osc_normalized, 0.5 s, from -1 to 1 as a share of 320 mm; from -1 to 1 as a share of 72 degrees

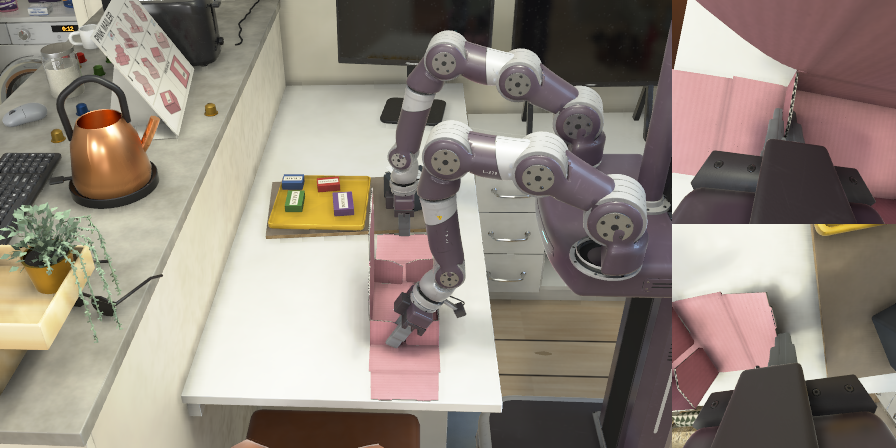R 430 -236 44, -1 4 -100, 1 -100 -4, 0. L 449 139 20, 51 1 -86, 2 -100 0, 7. Base. Camera 410 1380 1164, 10 -82 -56, -100 -8 -5

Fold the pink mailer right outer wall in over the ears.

[-0.005, 0.030, 0.035, 0.055, 0.018, -0.001, 1.00, 0.000, 0.000, 0.000, 0.000, 0.000, 0.000, 1.00, 0.000, 0.000, 0.000]
